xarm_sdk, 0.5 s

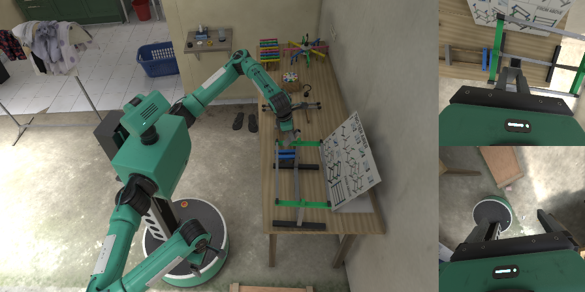R 405 -359 255, 0 0 -100, 0 -100 0, 110. L 618 255 319, 31 6 -95, 22 -98 1, 19. Base. Camera 706 -694 1340, -29 60 -75, 94 31 -11
right.set_servo_cartesian([404.8, -359.5, 254.8, -180.0, 0.2, 0.0])
right.set_gripper_position(850)
left.set_servo_cartesian([618.3, 255.5, 318.8, 179.4, -18.3, 13.0])
left.set_gripper_position(150)
base.move(0.0, 0.0, 0.0)

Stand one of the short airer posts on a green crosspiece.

right.set_servo_cartesian([404.6, -360.0, 255.0, -180.0, 0.1, 0.0])
left.set_servo_cartesian([644.4, 135.1, 322.9, 179.0, -34.3, 12.4])
left.set_gripper_position(0)
base.move(0.0, -0.1, 0.0)
